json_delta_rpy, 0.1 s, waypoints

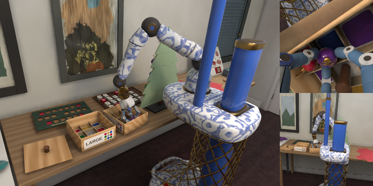R 257 313 52, -18 -25 -95, 81 51 -29, 32, tips 0 -22 146, 21 13 146, -21 12 146. Base. Camera -538 944 707, 69 -59 -43, -63 -78 6

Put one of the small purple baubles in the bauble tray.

{"arm": {"position": {"x": 0.0, "y": 0.0, "z": -1.9}, "rotation": {"roll": 0.1, "pitch": 0.3, "yaw": -0.1}, "grip": 0.12, "thumb": {"thumb_x": 0.0, "thumb_y": 2.6, "thumb_z": -0.5}, "index": {"index_x": -3.0, "index_y": -1.5, "index_z": -1.0}, "middle": {"middle_x": 2.5, "middle_y": -1.5, "middle_z": -0.5}}, "base": {"forward": 0.2, "left": -0.2, "turn_left": 0.0}}
